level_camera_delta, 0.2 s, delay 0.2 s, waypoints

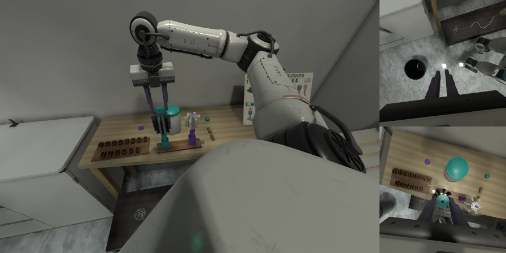R -122 279 446, -4 98 18, 96 0 27, 42. L -458 256 -104, -1 100 10, 100 0 4, 15. Base. Head -57 40. Camera 523, 0 65 76, 100 0 0

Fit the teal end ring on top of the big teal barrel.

R501508500500501500490 L500500500 B500500500
